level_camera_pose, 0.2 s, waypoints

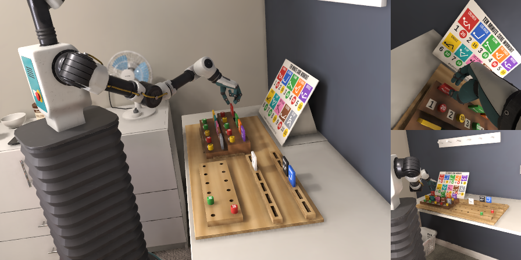R 107 546 1568, 4 100 1, 99 -4 10, 17, tips 15 31 124, 23 63 125, 7 63 125, -10 42 60, -22 40 54. Base. Camera 1574, -5 39 92, 99 12 0
R527637642504600501599496510017t500500500i500500500m500500500r500500500l500500500 B500500500

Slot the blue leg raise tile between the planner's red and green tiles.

R529630633504600500599496510019t500498500i500501499m500502500r500498504l501499503
